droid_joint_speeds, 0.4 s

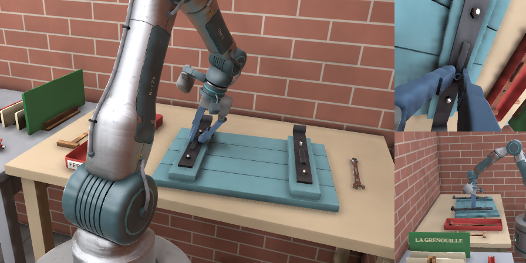R joints 12 18 112 21 57 -29, 492 -21 61, -3 31 -95, -8 95 31, 12. Torso joints 29. Base. Camera -460 -280 518, 88 23 -41, 27 -96 4

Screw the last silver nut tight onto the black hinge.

[0.01, -0.05, -0.03, -0.02, 0.07, -0.02, 0.91, 0.000, 0.000, 0.000, 0.000]
